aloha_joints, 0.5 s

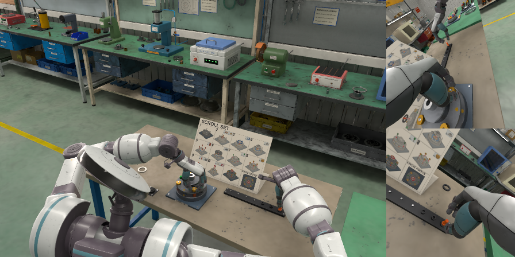R joints -17 92 58 116 68 -67 46, 665 -520 79, 0 0 -100, 97 -24 0, 28, tips 21 34 153, 33 82 154, 9 82 154. L joints 120 31 -77 114 85 -65 8, 627 -112 89, 0 0 -100, -27 96 0, 12, tips 26 -42 152, 34 -76 155, 8 -73 153. Torso joints 306. Base. Camera -526 -457 1104, 83 25 -50, 29 -96 0
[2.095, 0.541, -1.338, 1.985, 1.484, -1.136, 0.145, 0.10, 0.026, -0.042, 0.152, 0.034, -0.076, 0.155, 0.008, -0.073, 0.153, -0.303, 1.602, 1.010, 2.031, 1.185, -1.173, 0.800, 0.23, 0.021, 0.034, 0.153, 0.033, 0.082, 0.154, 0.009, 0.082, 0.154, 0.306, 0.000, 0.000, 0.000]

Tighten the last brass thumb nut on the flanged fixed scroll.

[2.043, 0.475, -1.270, 1.828, 1.800, -1.256, -0.481, 0.00, 0.022, -0.071, 0.140, 0.031, -0.059, 0.148, 0.008, -0.061, 0.148, -0.301, 1.598, 1.012, 2.034, 1.184, -1.176, 0.799, 0.24, 0.021, 0.034, 0.153, 0.034, 0.082, 0.154, 0.009, 0.082, 0.154, 0.306, 0.000, 0.000, 0.000]
